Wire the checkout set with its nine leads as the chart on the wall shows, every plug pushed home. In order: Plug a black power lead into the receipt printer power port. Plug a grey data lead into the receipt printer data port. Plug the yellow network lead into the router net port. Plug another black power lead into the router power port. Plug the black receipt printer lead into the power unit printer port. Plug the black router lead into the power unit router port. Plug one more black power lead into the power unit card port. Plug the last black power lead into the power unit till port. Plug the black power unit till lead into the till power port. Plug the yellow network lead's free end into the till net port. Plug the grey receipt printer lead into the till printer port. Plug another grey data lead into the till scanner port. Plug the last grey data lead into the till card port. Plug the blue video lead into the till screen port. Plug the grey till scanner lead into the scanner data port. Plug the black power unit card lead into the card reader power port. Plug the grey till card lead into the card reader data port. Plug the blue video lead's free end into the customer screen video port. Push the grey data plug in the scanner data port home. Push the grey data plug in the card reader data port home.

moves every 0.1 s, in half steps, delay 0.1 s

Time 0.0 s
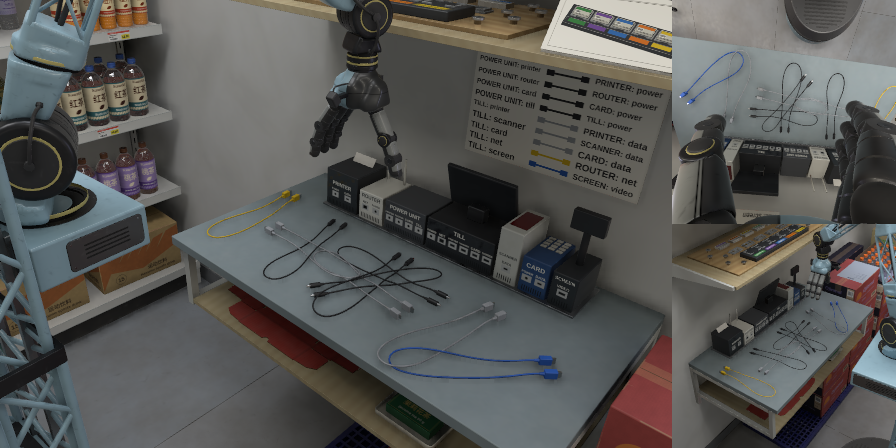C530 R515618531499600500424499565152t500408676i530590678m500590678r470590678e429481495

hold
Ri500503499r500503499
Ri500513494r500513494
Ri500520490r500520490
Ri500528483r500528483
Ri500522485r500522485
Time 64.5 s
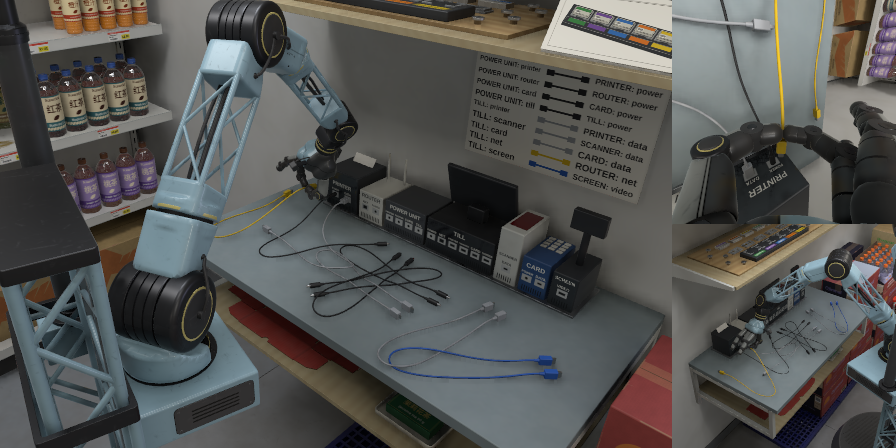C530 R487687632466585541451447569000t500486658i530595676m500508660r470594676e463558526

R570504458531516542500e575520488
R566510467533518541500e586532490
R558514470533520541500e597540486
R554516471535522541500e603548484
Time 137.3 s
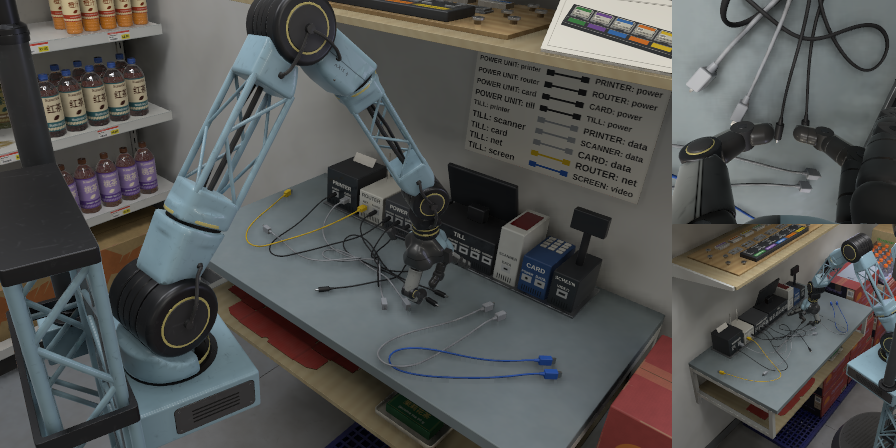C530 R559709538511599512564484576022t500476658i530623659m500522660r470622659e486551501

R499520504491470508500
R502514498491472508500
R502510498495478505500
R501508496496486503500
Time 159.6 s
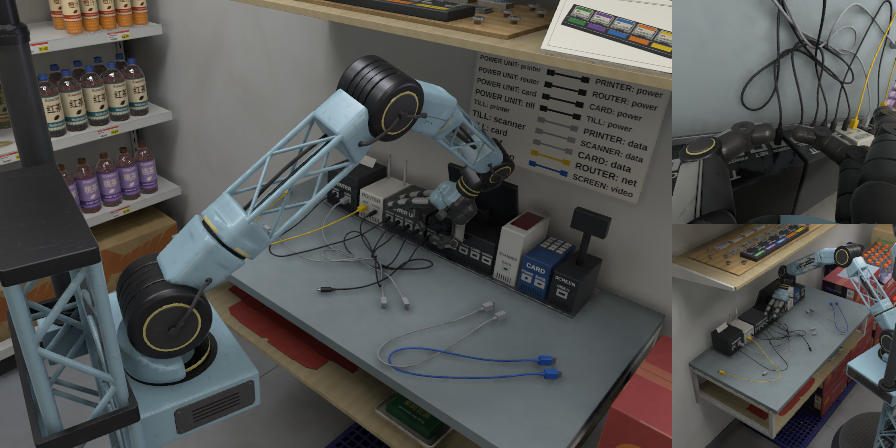C530 R565693583459587528431450553022t500476658i530619662m500520660r470619662e521577495

R434480545501506480500t500501500m500501500r500503497
R415498564500508476500t500501500r500505496
R407508574500508476500i500501499
R407504576498506478500r500504497e419462550
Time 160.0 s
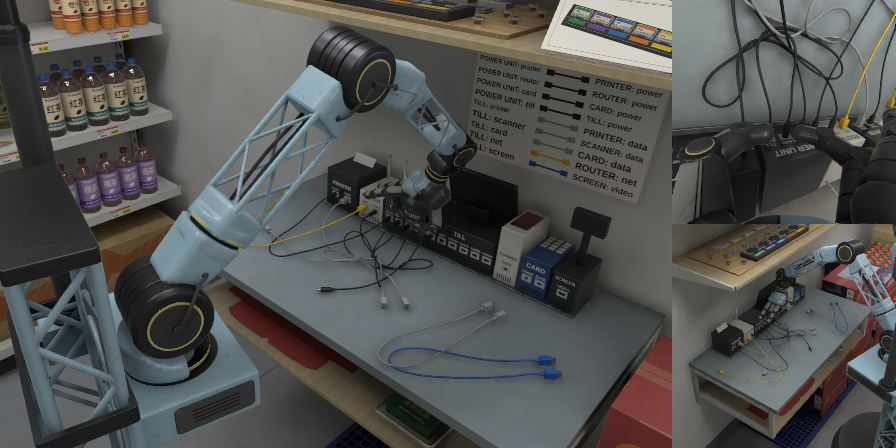C530 R549691596476592531427462557024t500476658i530624657m500522660r470624658e505563499

R409502579495504481500
R410498585495502483500
R409496590494500485500
R411494589494500489500
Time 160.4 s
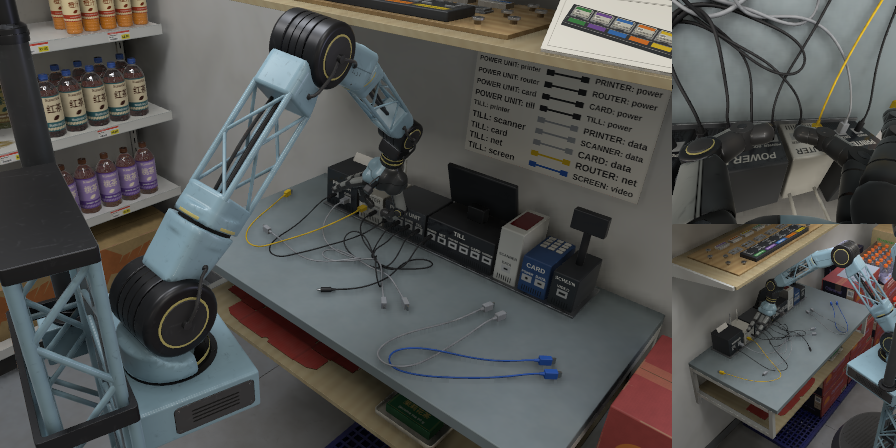C530 R532691611488595528424473559023t500476658i530624657m500522660r470624657e493560509

R411496591492500489500
R415498591492500489500
R414502593494498491500e433524572
R413506591495498493500
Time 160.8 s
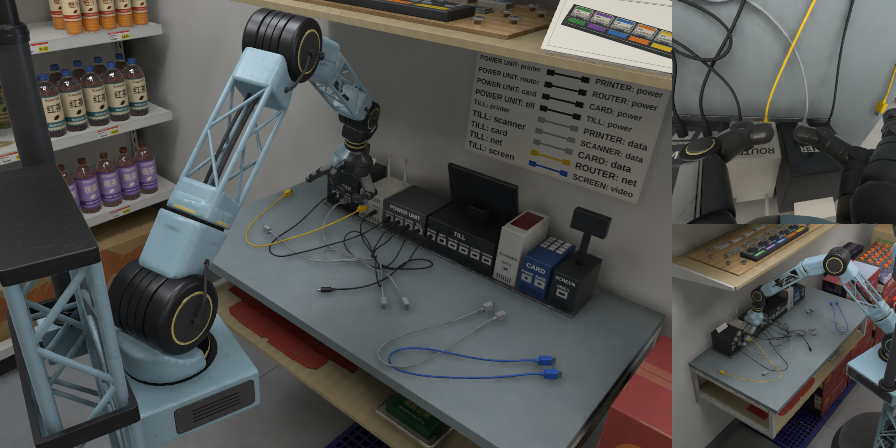C530 R514691630495597522423482561023t500476658i530624657m500522660r470624658e479562523

R413506591495500493500
R415508591494500491500
R415512591494500491500
R416514593494500491500
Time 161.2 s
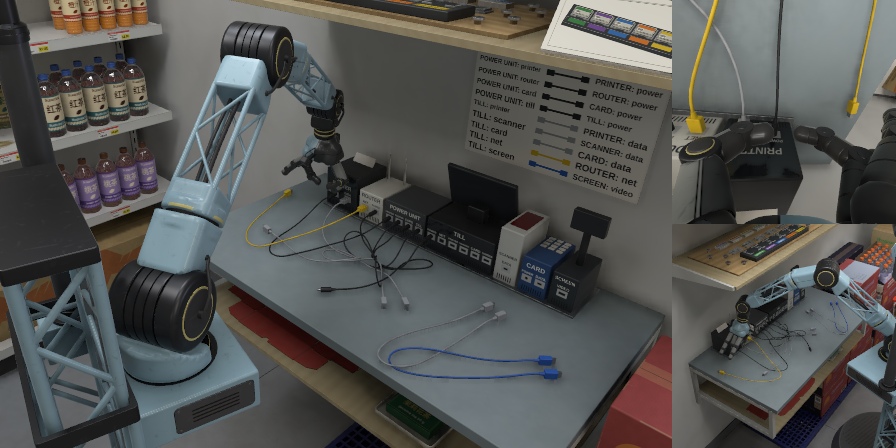C530 R496693650500598517421489561023t500476658i530624657m500522660r470624658e466570538

R418514592496500490500
R419516588498500490500
R428522578500500490500
R442528566500500490500
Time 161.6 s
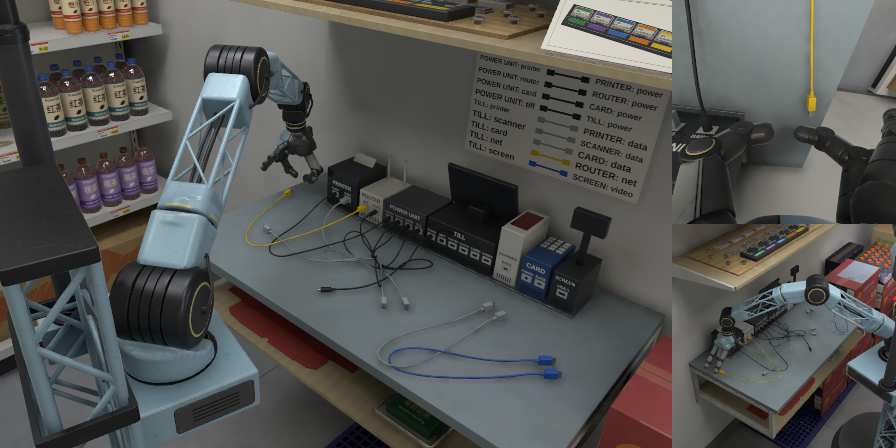C530 R478696669506599514421496561023t500476658i530624657m500522660r470624658e454584552

R462532543501500492500
R481530519e477528518
R497518505
hold
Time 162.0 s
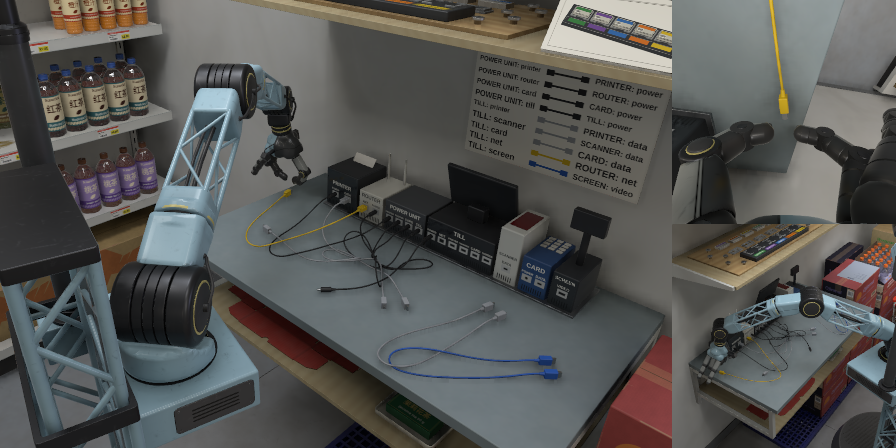C530 R472703677511598514421500562023t500476658i530624657m500522660r470624658e446596561

hold
hold
hold
R494504491
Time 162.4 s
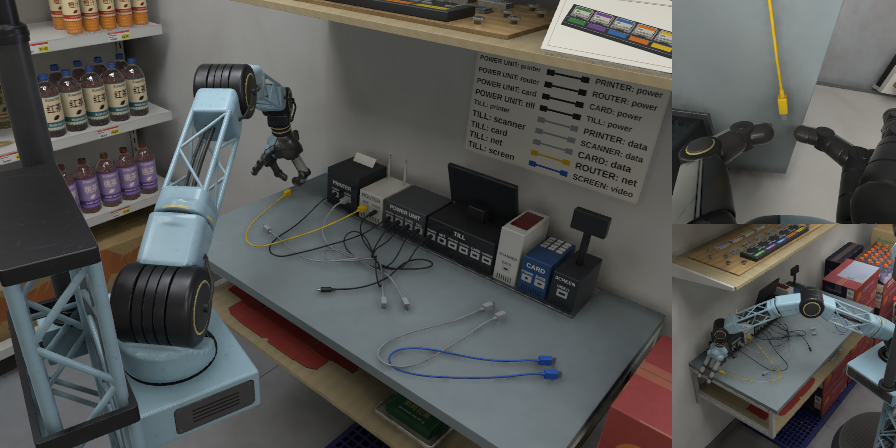C530 R472703677511598514421500562023t500476658i530624657m500522660r470624658e446595560

R489510480
R481516469
R482522462500502500500
R482532466
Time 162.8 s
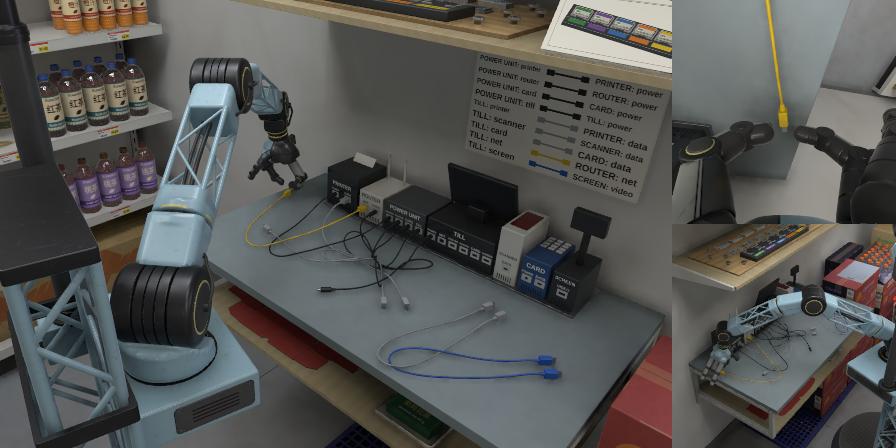C530 R468706671511598514421500562023t500476658i530624657m500522660r470624658e444590558

R486534478
R494530491
R498522500498502500500
R501512504
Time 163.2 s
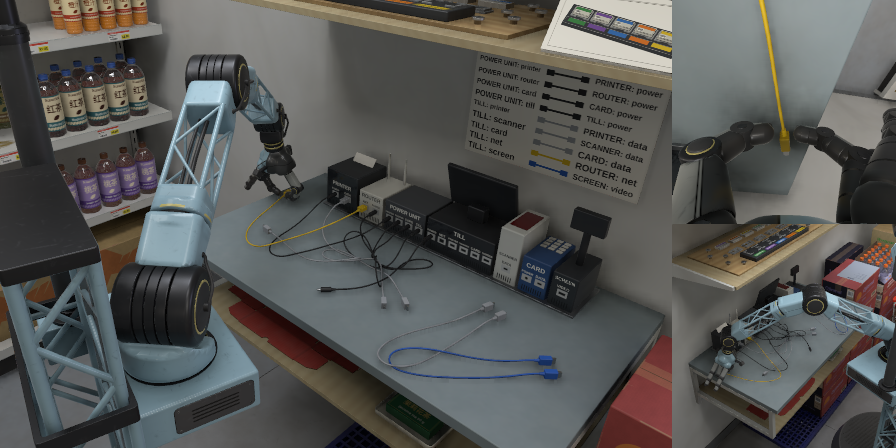C530 R467712669511598514422500562023t500476658i530624657m500522660r470624658e443590558

hold
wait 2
Rt500503500m500497500
Rt500505500m500496500
Rm500496500
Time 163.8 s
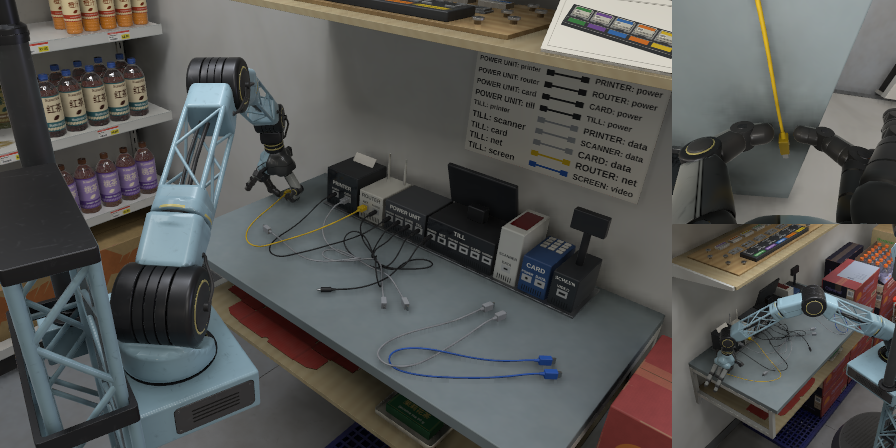C530 R467713669511598513422500563021t500477658i530624657m500521660r470624658e443592559

Rt500504500m500496500
Rm500496501
Rt500503501m500496501
Rt500503500m500496500
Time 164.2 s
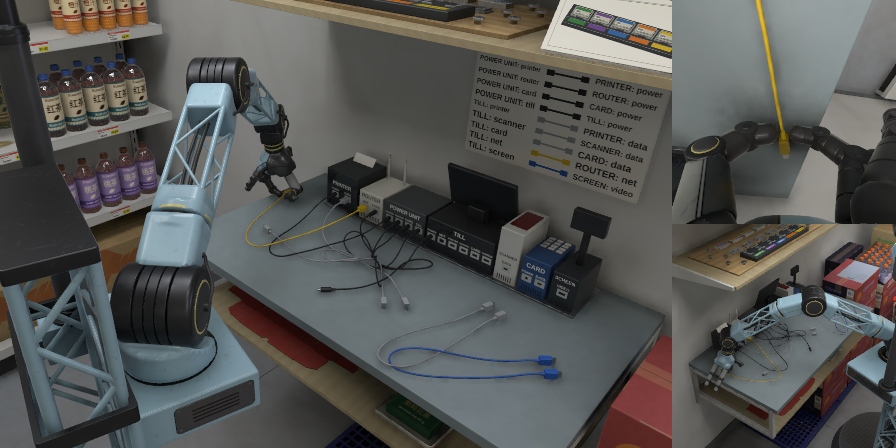C530 R467713669511598513422500563012t500481657i530624657m500516660r470624658e443592559

Rt500504500m500495500
Rt500504500m500495500
Rt500504500m500495500
Rt500499500m500499500
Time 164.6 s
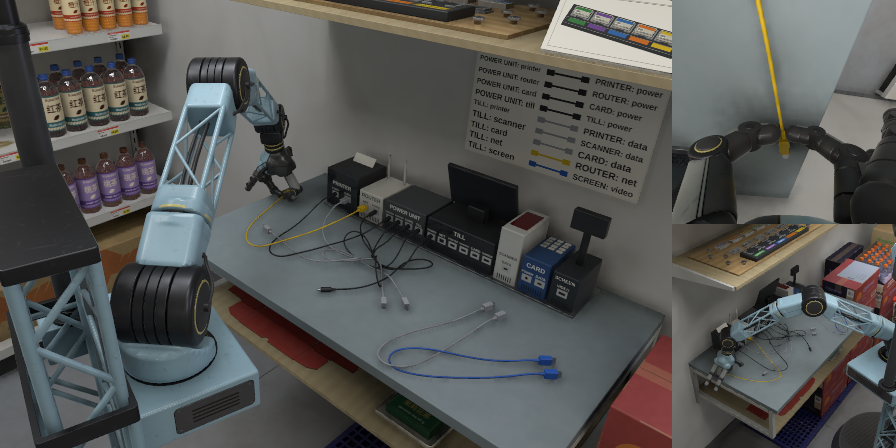C530 R467713669511598513422500563003t500485658i530624657m500511660r470624658e443592559

Rt500504498i500497503m500492496r500499501
Rt500508495i500495505m500486491r500495504
Rt500511494i500492506m500482489r500491507
R500498498i500492506r500492507
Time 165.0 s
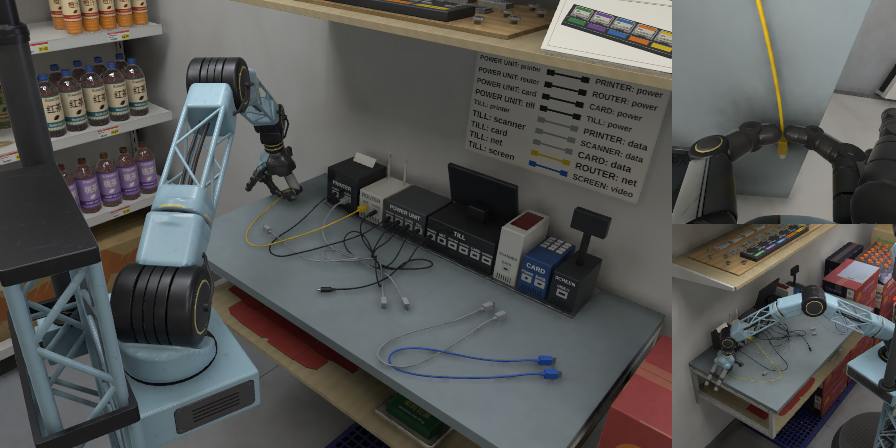C530 R467713669511598513422500563000t500485657i530622659m500509660r470622659e443592559

R500492500i500492506r500492506
R500486500t500510494i500492505r500492506
R500478500i500492505r500492505
R500470498i500492505r500492505
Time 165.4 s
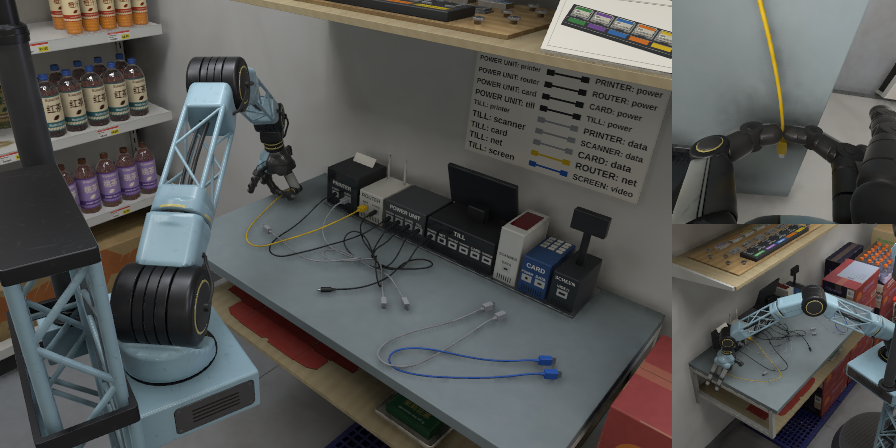C530 R467712669511598513422500563000t500486657i530612666m500509659r470612667e443591558

R500466500i500492505
R500470500i500492505r500494503
R500474500i500491504r500495503
R500480500
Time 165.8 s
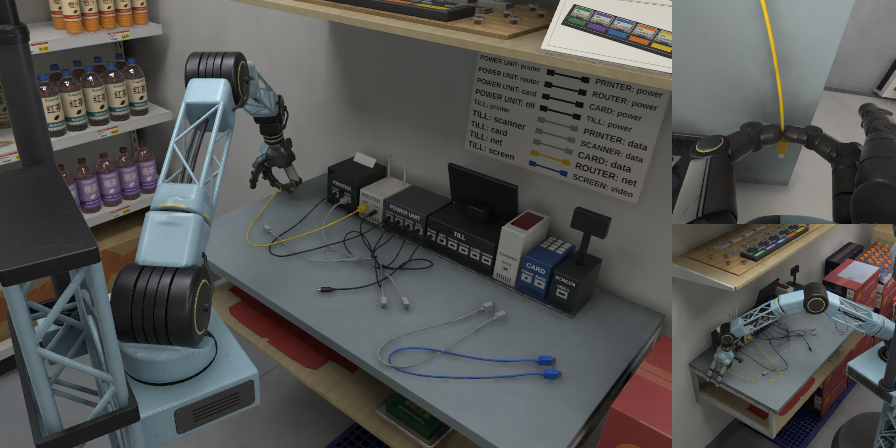C530 R466706669511598513422500563000t500486657i530603673m500509659r470604672e443588557

Ri500495502r500496502
Rr500498501
hold
Ri500499501r500499500
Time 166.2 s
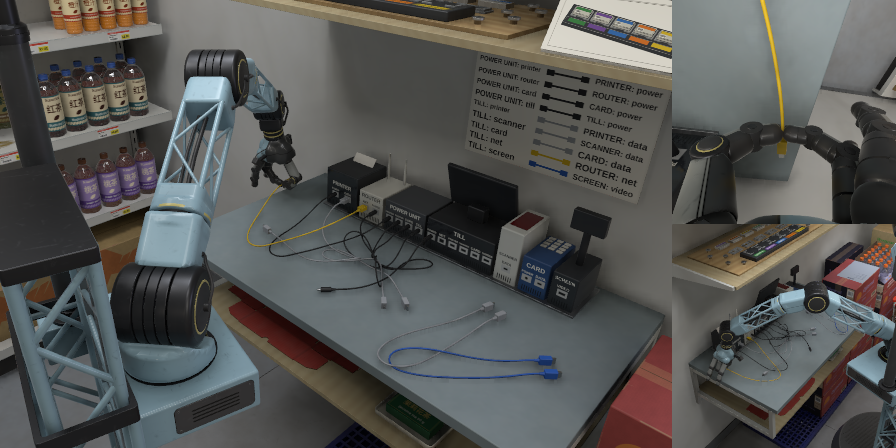C530 R466703669511598513422500563000t500486657i530595676m500509659r470599675e443587556

R503490493500500502500
R506474485501498504500
R516460461504498510500r500497501
R525456431507498517500
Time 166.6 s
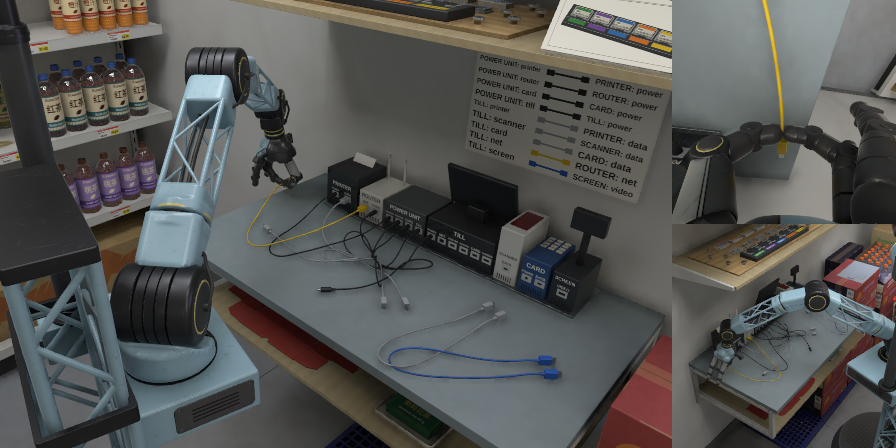C530 R467701668510599514422499562000t500486657i530595676m500509659r470597675e444585554

R536456407507498521500e558412420
R538460397508498523500e563416413
R534466395508500523500
R535468393508500523500
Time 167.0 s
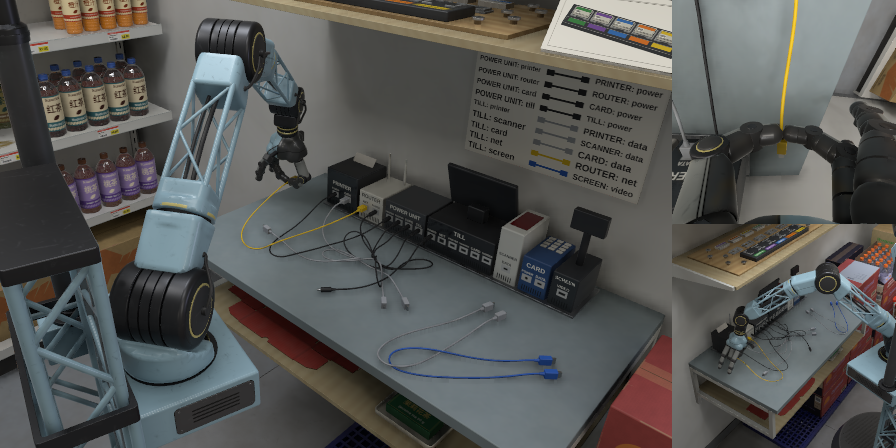C530 R473692650497598520422485561000t500486657i530595676m500509659r470595676e455567539

R534466393507502521500
R534466393507502521500e546444408
R534468395507502519500e521450416
R538470397507504519500e502454425
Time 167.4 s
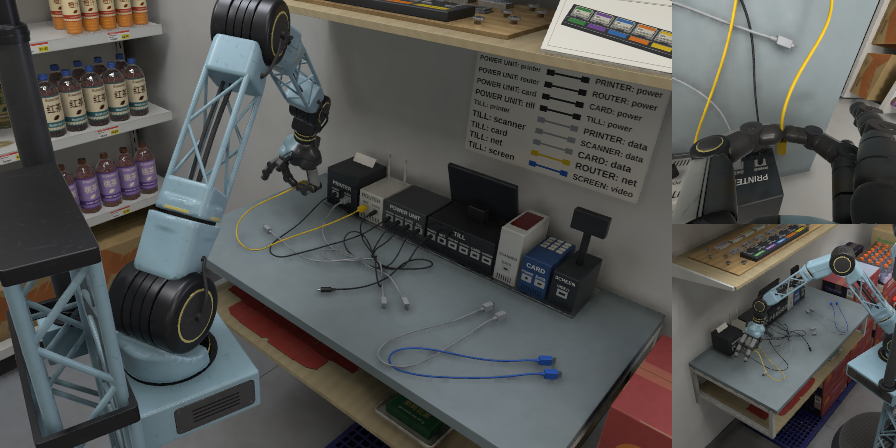C530 R479685628483595527426470560000t500486657i530595676m500509659r470595676e466553518

R542472398507506521500e503460431
R553476400509508521500e510468436
R562482407509510521500e525480441
R572492422510510523500e545496454
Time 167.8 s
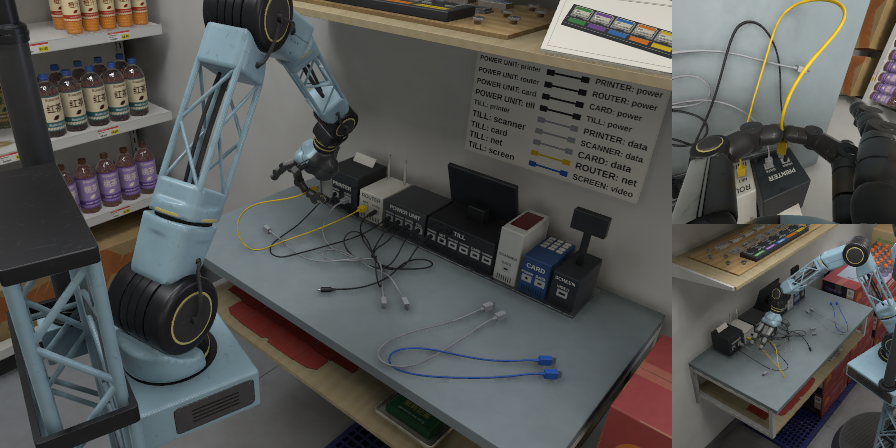C530 R488679607472589535434456561000t500486657i530595676m500509659r470595676e467544503

R579502435510510525500e562508468
R590514445512512526500e576522480
R598520452515512528500
R601524458515512528500
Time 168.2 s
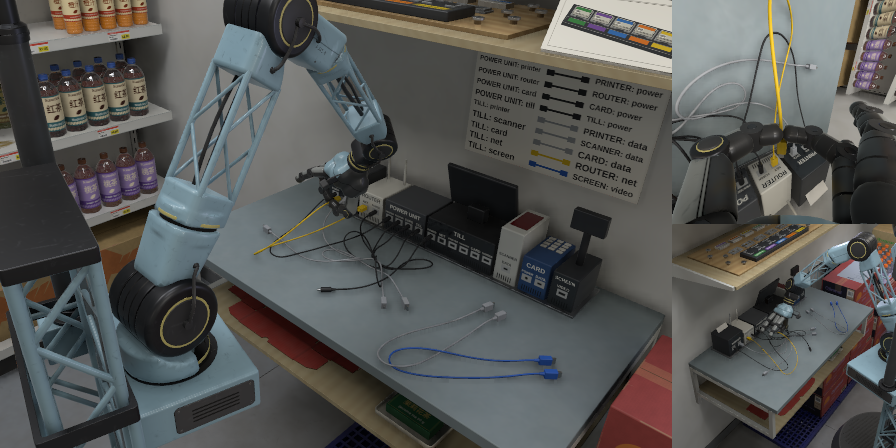C530 R504678593461580545448440561000t500486657i530595676m500509659r470595676e479545494

R601528463515514528500
R600528466517514528500
R600526466519516529500
R597524462521516529500e597568476
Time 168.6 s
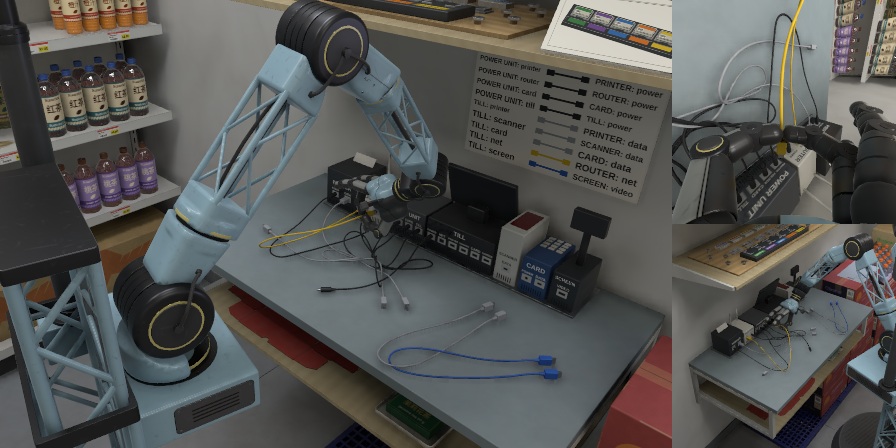C530 R525683585451565558467425557000t500486657i530594676m500509659r470595676e500555491

R595524462521516529500
R594526465521516529500
R594530467523516529500
R585536476520514525500
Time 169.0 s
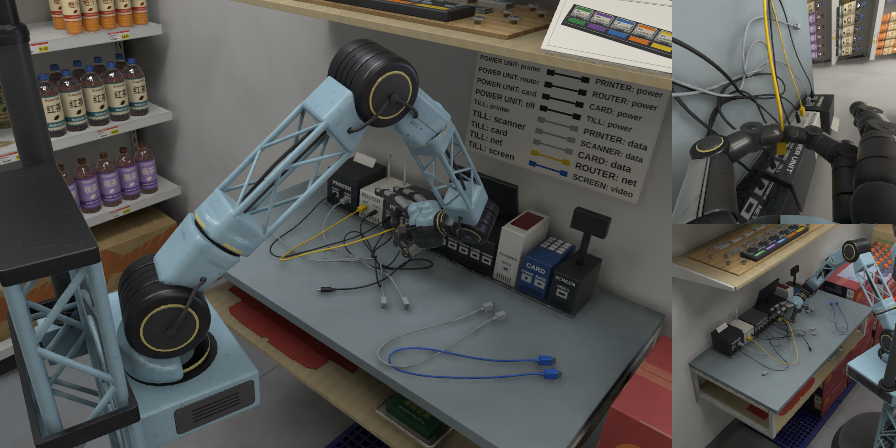C530 R548688577446542573494411546000t500486657i530594676m500509659r470595676e525575483

R574538492515512520500
R552534506510508513500
R530528509e525542506
R513516508e509520509
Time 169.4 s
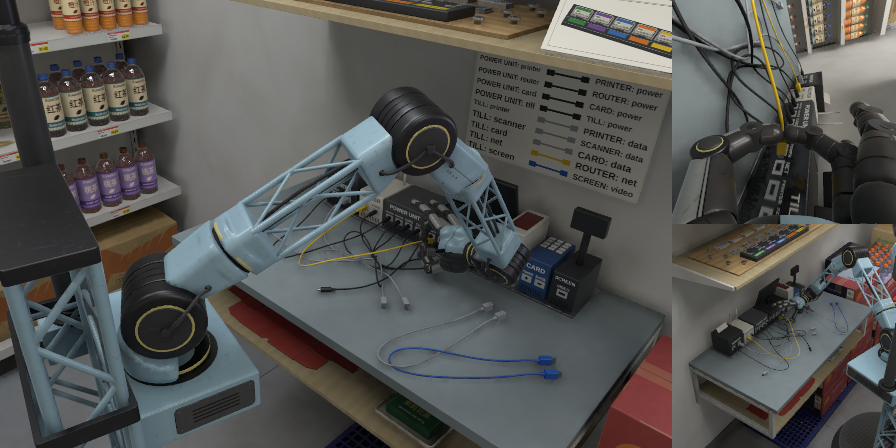C530 R562695575447528580508408537000t500486657i530594676m500509659r470595676e535587480

R503506506502502500500e503506504
R500500500
R500500498500502500500
hold
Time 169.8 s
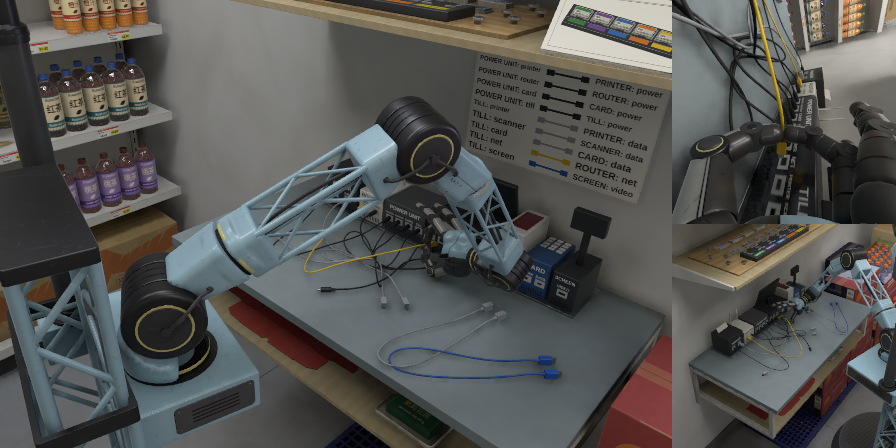C530 R564697576448526581509407536000t500486657i530594676m500509659r470595676e536590481

R503500504
R507500507500500502500
R510502511501498504500
R512502512501498506500
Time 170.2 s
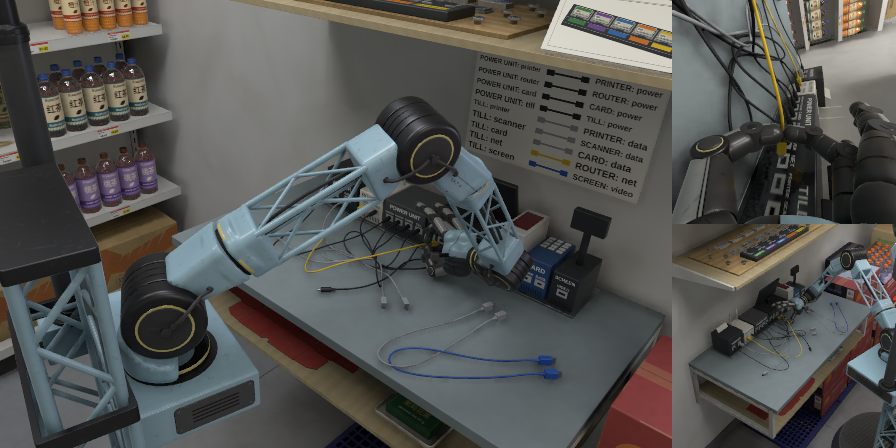C530 R564697577448526581509407536000t500486657i530594676m500509659r470595676e537591481

R512500512
R510500511501500504500
R508500509
R505502507
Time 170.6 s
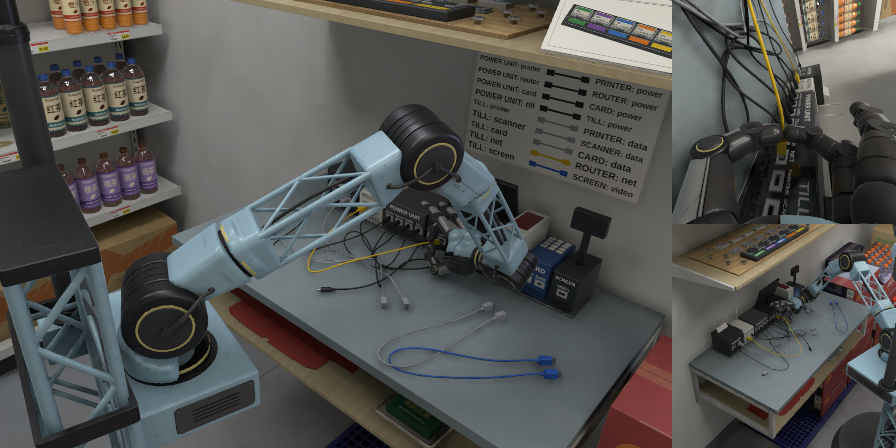C530 R567697579446524581512407536000t500486657i530594676m500509659r470595676e538595483

R501502506
R501502506
R503502506
R505500503
